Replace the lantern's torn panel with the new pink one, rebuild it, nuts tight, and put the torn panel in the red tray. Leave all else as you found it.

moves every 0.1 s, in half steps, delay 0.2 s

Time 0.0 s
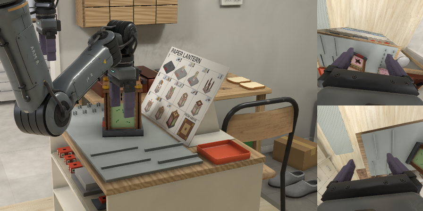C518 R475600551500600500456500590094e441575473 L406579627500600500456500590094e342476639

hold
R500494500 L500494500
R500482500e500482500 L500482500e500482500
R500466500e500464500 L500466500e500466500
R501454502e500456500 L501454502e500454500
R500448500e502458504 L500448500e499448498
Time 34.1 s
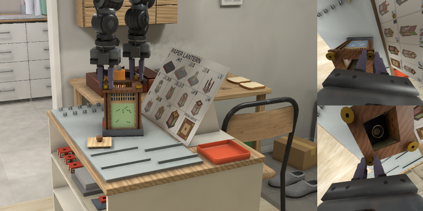C518 R456602620500600500600500502022e494483580 L480602650500600500600500502022e429507694

R500502500502382499500e501502497 L499502503502384499500e501496502
R500502500500384500500e502506495 L501502502502382499500e500500500
R501502502500384500500e499498503 L501502502500384500500e501502497
R500502500500386500500 L500502500502386499500e502500499
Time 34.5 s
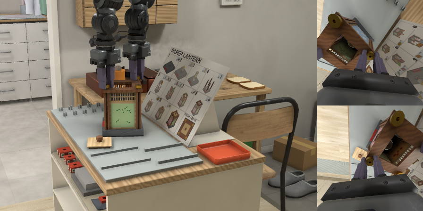C518 R456602620500600500552500585022e495484580 L480602650500600500552500585022e429507695

R500502500500402500500e496492506 L500502500502402499500e502498499
R498502501500424500513 L498502501502424499513
R500502500500456500500 L498502501500456500500
L500502500500484500500
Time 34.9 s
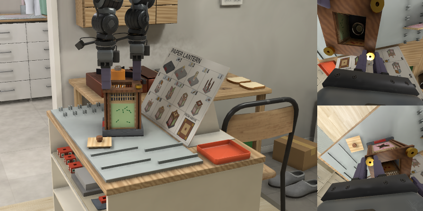C518 R456602620500600500482500598022e493481582 L480602650500600500482500598022e428507695

L500502500
hold
hold
R498500501500506500500 L502500499500506500500
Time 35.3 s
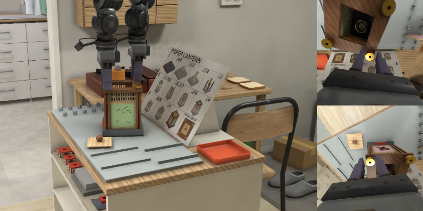C518 R456602619500600499475501597035e493481582 L480602650500600500474500597035e428508695

R498500501500532500500 L500500500500532500500
R500500500500562500500 L500500500500562500500e510480502
R502500499500588500500 L500500500500590500500
R501500502502606499500 L500500500500608500500
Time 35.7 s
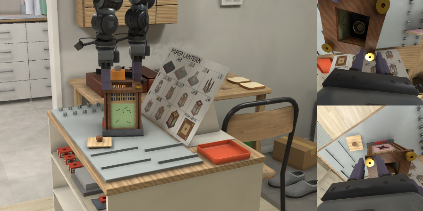C518 R456602620500600499492501600035e494482582 L480603650500600500491500600035e428507694

R500500500502614499500 L500500500500614500500
R500500500500618500500 L500498500500616500500e517466498
R500500500500616500500 L500500500500616500500
R500500500500616500500 L500500500500618500500
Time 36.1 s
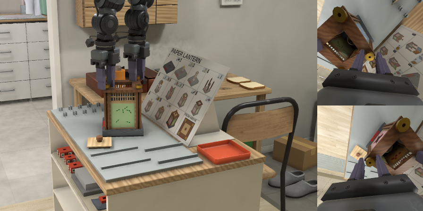C518 R456602620500600500566500575035e496490575 L480603650500600500566500575035e431502695

R500500500500616500500 L499500498500616500500e520464490
R500500500500618500500 L500498500500616500500
R500502500500616500500 L501498502500616500500
R500502500500616500500 L499500498500618500500
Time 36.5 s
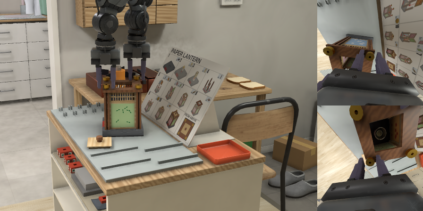C518 R456602620500600500599500485035e497500568 L480602650500600500599500485035e436492693

R500500500500616500500e496520491 L500500500500616500500e519464484
R500500500500616500500e497506499 L500500500500616500500
R500500500500618500500e500496504 L501500502500616500500e508478489
R500500500500618500500e498502501 L500500500500616500500e500500500
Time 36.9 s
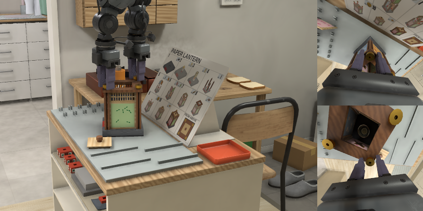C518 R456602620500600500560500420035e496505565 L480602650500600500560500420035e439487691

R498500501500616500500e499502503 L500500500500616500500e498502501
R500500500498616501500e498504501 L500500500500618500500e500500500
R500498500500616500500e499498503 L500500500500618500500e500500500
R500500500500616500500e501498502 L500500500500616500500e496502500
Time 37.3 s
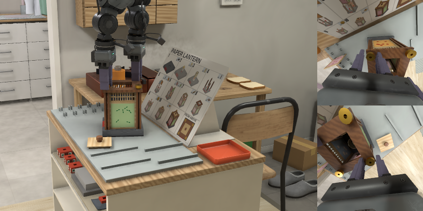C518 R456602620500600500465500406035e496505565 L480602650500600500465500406035e440484689

R500500500500618500500e499498503 L500500500500616500500e500500500
R500500500500618500500e499504498 L500500500500616500500e502498499
R500500500500616500500e500502500 L500498500500618500500e502498499
R499500498498614501500e501496502 L499500498500614500500
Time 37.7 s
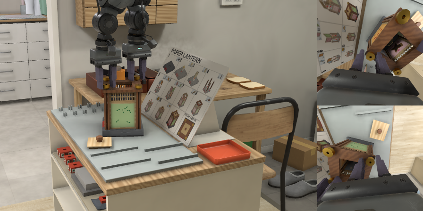C518 R456602620500600500405500468035e496505565 L480602650500600500405500468035e440484689

R500500500500598500500e501494502 L500500500500598500500e504494496
R500500500500576500465 L501500502500576500465
R500500500500542500500 L498500501501542502500
R500500500500514500500 L500498500500514500500
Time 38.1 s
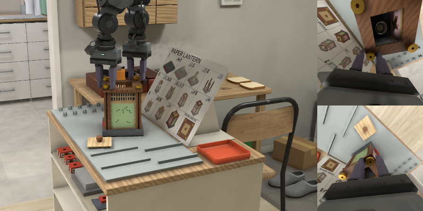C518 R456602620500600500408500540035e496505565 L480602650500600500408500540035e441482689

L500500500500502500500
hold
hold
hold
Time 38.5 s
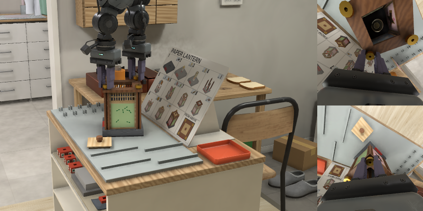C518 R456602620500600500411500546023e496506565 L480602650500600500411500546023e441481688

hold
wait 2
R500500500500470500500 L500500500500470500500
R500500500500436500500e505478511 L500500500500436500500
R500500500500410500500 L500500500500408500500
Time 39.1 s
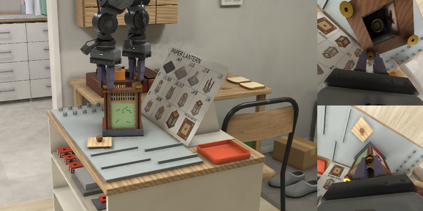C518 R456602620500600500407500538022e496505565 L480602650500600500407500538022e441482688

R500500500500392500500 L500500500500392500500
R500500500500384500500e503462523 L502500499500386500500
R500500500500384500500 L502500499499384498500
R500500500500384500500 L500500500499382498500
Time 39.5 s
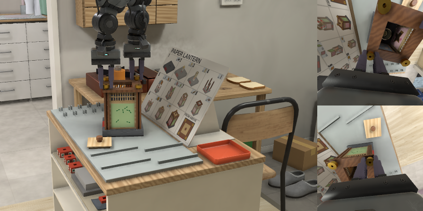C518 R456602620500600500404500473022e497501568 L480602650500600500404500473022e438487691

R500500500500384500500e497458526 L501500502500384500500
R500500500500382500500 L503500501500384500500
R500500500500382500500 L500500500502382499500
R500500500500384500500e491462527 L500500500502382499500
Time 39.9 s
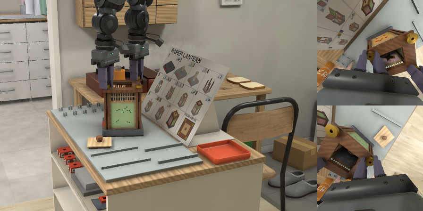C518 R456602620500600500471500404022e496490575 L480602650499600500471499404022e433497694

R501500502500384500500 L501500502502384499500
R501500502500384500500e496482511 L501500502500384500500
R500500500501384502500e503498496 L501502502500384500500
R500500500501382502500e503502496 L501502502502384499500e492516497
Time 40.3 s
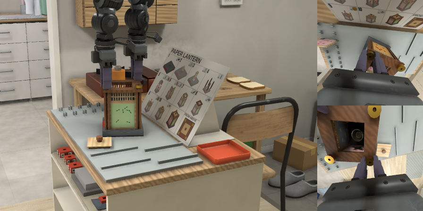C518 R456602620500600499546499411022e494484580 L480602650500600500546500411022e431502695

R500500500502382499500e500498500 L500502500502382499500e499506498
R500500500502384499500e501502497 L500502500502382499500e502500499
R501500502500384500500e503504496 L500502500500384500500e499504498
R501500502500382500500e500500500 L500502500500384500500e500500500
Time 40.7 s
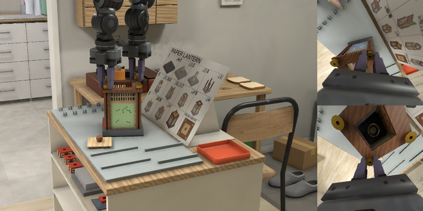C518 R456602620500600500598500480022e494483580 L480602650500600500598500480022e429506695

R500500500500382500500e500500500 L500502500500384500500e500500500
R500500500500384500500e503504496 L500502500502384499500e500500500
R500500500501384502500e502500499 L500502500502384499500e500498500
R500500500500384500500e499496503 L500502500500382500500e498502501
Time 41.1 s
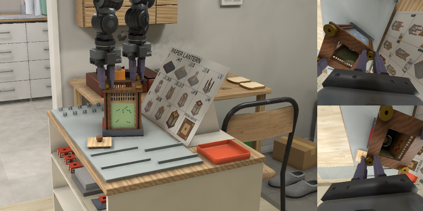C518 R456602620500600500570500572022e495484580 L480602650500600500570500572022e429506695

R498502501500386500500 L500502500500386500500e500498500
R500502500500402500500 L500502500502402499500
R500502500500422500513 L500502500502424499513e496508500
R500502500500456500500 L498502501502456499500
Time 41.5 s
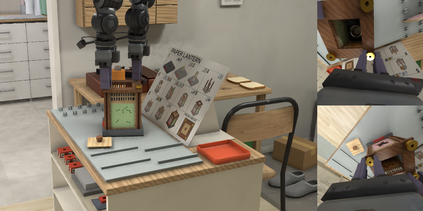C518 R456602620500600500502500600022e494482581 L480602650499600500502500600022e429506695

hold
L498502501500498500500
R500500500500500500500
hold
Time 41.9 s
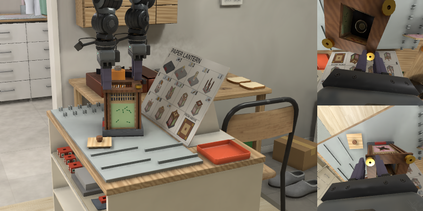C518 R456602620500600500475500597035e492479584 L480602650500600500475500597031e428508695

R500500500500506500500 L502500499500506500500
R501500502500532500500 L502500499500532500500
R499500503500562500500e518540469 L500500500500562500500
R500500500500588500500e522558455 L499498498500590500500
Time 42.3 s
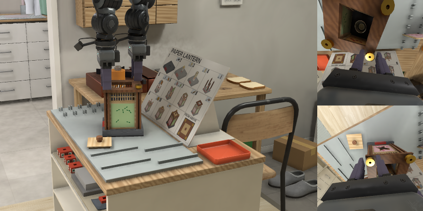C518 R456602620500600500480500598035e492479584 L480602650500600500479500598035e428508694

R501500497500608500500 L499500498500608500500
R502500499500616500500 L502500499500614500500e515468499
R500500500500616500500 L501500502500616500500
R500500500499616498500 L501498502500616500500
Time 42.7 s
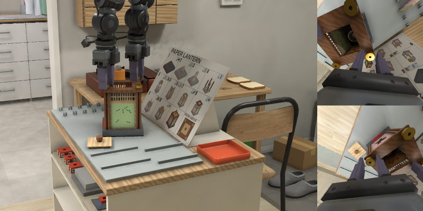C518 R456602620500600500549500587035e496488576 L480602650500600500548500588035e430503695

R498500501499616498500 L498500501500618500500e516466496
R498500501500616500500e499532480 L499500498500616500500
R500500500500616500500e499524485 L500498500500616500500
R502502499500616500500 L500498500500616500500
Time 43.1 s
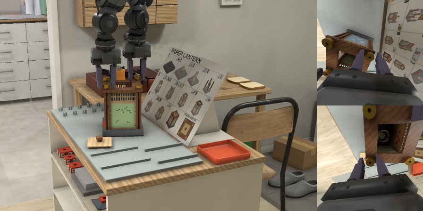C518 R456602620500600500600500507035e497499569 L480602650500600500600500507035e435494693

R500502500502616499500 L500500500500616500500
R499500498499616498500 L502500499500616500500e519464484
R500500500500616500500e496514496 L500500500500616500500
R501500502500616500500e500494504 L500500500500616500500e511480490
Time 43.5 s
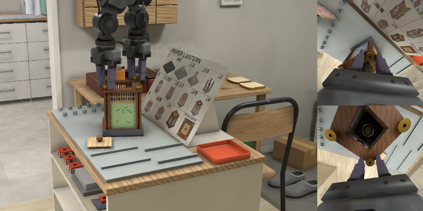C518 R456602619500600500568500427035e496505565 L480602650500600500568500427035e439487691

R500500500500616500500e500494504 L500500500500616500500e504496498
R498500501500618500500e500498504 L500500500500618500500e498502501
R499500498500616500500e500504500 L500500500500616500500e497498499
R500498500500616500500e500502500 L500498500500616500500e500500500
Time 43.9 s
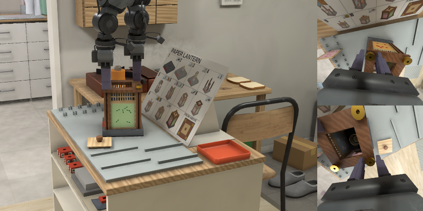C518 R456602620500600500486500401035e496505566 L480602650500600500486500401035e440484690

R500500500498616501500e499496503 L500498500500616500500e503500501
R500500500498616501500e498500501 L500500500501616502500e500502500
R500500500500616500500e501496502 L500500500500616500500e501500497
R500500500500618500500e501502497 L499500498500618500500e500498500
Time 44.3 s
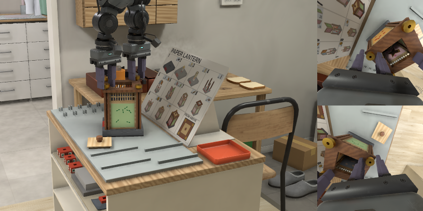C518 R456602620500600500421500439035e496505566 L480602650500600500421500439035e440484690

R501500502500614500500e501498502 L500500500500614500500
R500500500500598500500e500500500 L500500500500598500500
R500500500500576500465 L501500502500576500465
R499500498500544500500 L500500500501544502500
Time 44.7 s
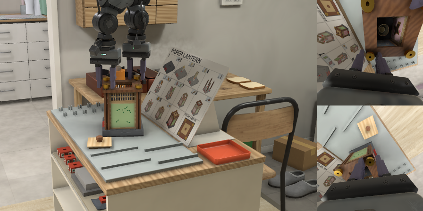C518 R456602620500600500404500528035e496505566 L480602650500600500404500528035e441481688

hold
hold
hold
hold
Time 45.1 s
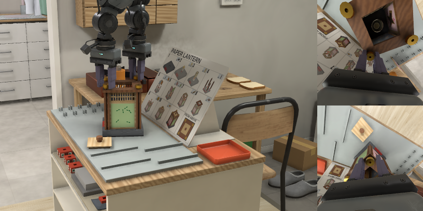C518 R456602620500600500411500546025e496506565 L480602650500600500411500546023e442479686

hold
hold
R500500500500470500500 L500500500500470500500
R500500500500436500500 L500500500500436500500e479536526
R500500500500410500500e505470518 L500500500500408500500
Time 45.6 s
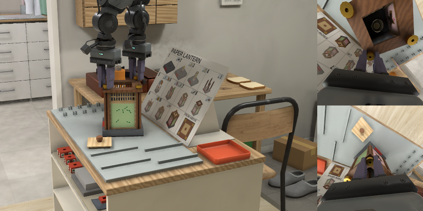C518 R456602620500600500411500546022e496506565 L480602650500600500411500546022e442479686

R500500500500392500500 L501500502499392498500
R500500500500384500500 L500500500500386500500
R500500500500384500500e501462524 L500500500500384500500
R501500502500384500500 L500500500500384500500
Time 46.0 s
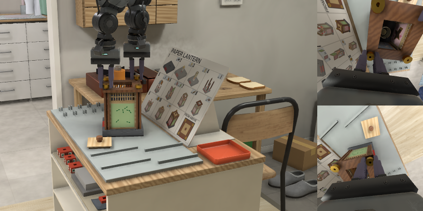C518 R456602620500600500404500473022e497499569 L480602650500600500404500473022e437489692

R501500502500382500500 L501500502500382500500
R500500500500384500500e496460527 L500500500502384499500
R500502500502384499500 L500500500502384499500e487526504
R500502500502384499500 L501500502502384499500
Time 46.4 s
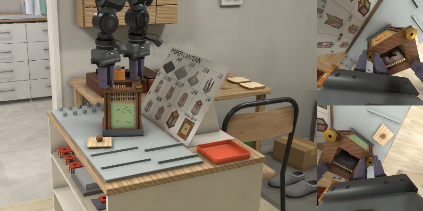C518 R456602620500600500461499408022e496490575 L480602650499600500461500408022e433497694

R500502500500384500500 L501500502500384500500
R500502500500384500500e493478517 L500500500502384499500
R500502500500384500500e499496503 L500500500502384499500
R500502500500382500500e500500500 L500500500500382500500e490522498
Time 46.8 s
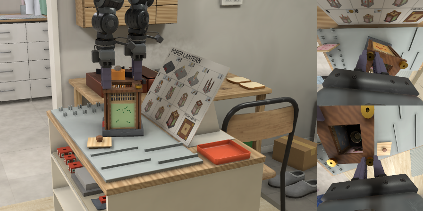C518 R456602620500600500546500411022e495483580 L480602650500600499546500411022e430503695

R500502500500384500500e500502500 L501500502500382500500e496510500
R500502500500384500500e503506496 L500500500500384500500e502500499
R500502500500384500500e499498503 L500500500502384499500e500502500
R500502500500384500500e499496503 L500500500502384499500e499502498
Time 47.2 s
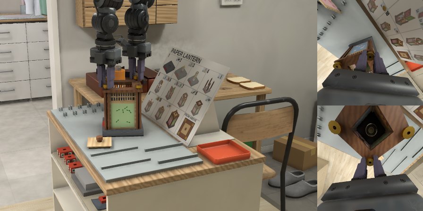C518 R456602620500600500598500480022e495484580 L480602650500600500598500480022e429506695

R500502500500384500500e501502497 L500502500500384500500e502498499
R500502500500384500500e500500500 L502502499500384500500e500500500
R500502500500382500500e500500500 L500502500500384500500e500500500
R500502500500382500500e503504496 L500502500500382500500e498500501
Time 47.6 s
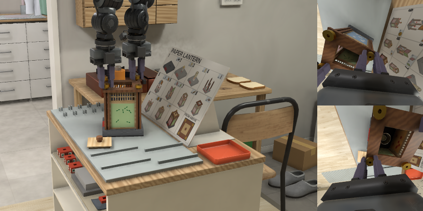C518 R456602620500600500578500563022e494483580 L480602650500600500577500563022e429506695

R500502500500388500500e499496503 L500502500500386500500e500498500
R500502500500402500500 L498502501500402500500
R500502500500424500500 L500502500500424500500
R500502500500456500500 L500502500500456500500
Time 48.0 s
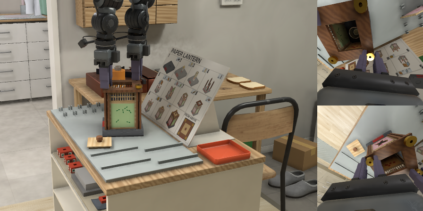C518 R456602620500600500502500600022e494481581 L480602650500600500502500600022e429507695

hold
hold
hold
R500492500500498500500 L500492500500498500500e504486504
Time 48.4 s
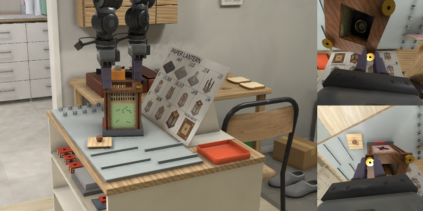C518 R456602620500600500475500597022e493479583 L480602650500600500475500597022e428508694

R501484497500496500500 L496480502500494500500e505474511
R504476491500504500500 L485464505e500460522
R510478479500520500500 L463458512500504500500e491450536
R522494460500550500500 L436458523500520500500e471444555
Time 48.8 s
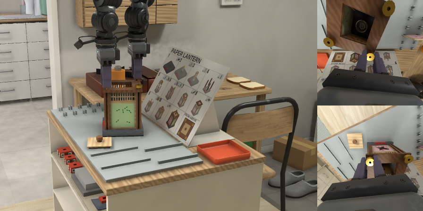C518 R456600619500600500473500596022e494476582 L479599651500600500472500596022e428503697

R528514444500580500500e542540423 L409464532498538501500e453444566
R531528433500596500500e545562402 L395486535499548503500e440460564
R535534431500604500500 L394514533501550502500
R536542433500606500500 L402546531500552500500
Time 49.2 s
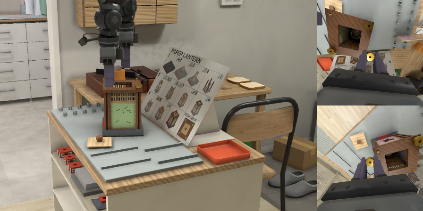C518 R460599611500600500509500600022e499480572 L467591655501600500487500599022e423494707

R530548440500604500500e512570400 L406572531498552501500
R527558446500604500500e501578403 L409584532501552502500e430538526
R524568450500606500500 L411586531500552500500e433538518
R522570455500606500500 L411586531500552500500e437530516
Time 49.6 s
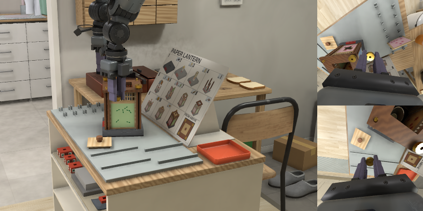C518 R467608597500600500577500563022e505493550 L445600662500600500525500597022e408495716

R523570457500606500500 L411586531500552500500e442524514
R523570457499606498500 L411588529499552498500e439528508
R522572455499604498500 L412586531499552498500e430536504
R520570459502598499500 L417582531500550500500e428540500
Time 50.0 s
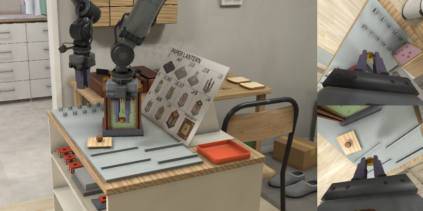C518 R473625585499600500597500477022e501510532 L422621670500600500565500576022e391504720

R520564463502588499500 L426578526500544500500e441538494
R516554474502564499500 L449564519500532500500
R509542487500536500500 L471546513499518498500
R504528494499516498500 L489530505499508498500
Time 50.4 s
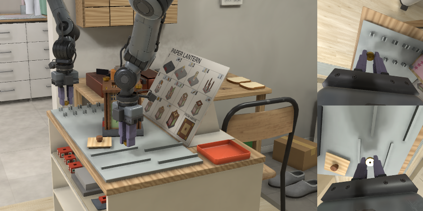C518 R478640577500600500559500419022e495520523 L405640676499600500587501550022e380512719

R500514500500504500513 L494518501502502499513
R500506500500500500500
L502500499500500500500
hold
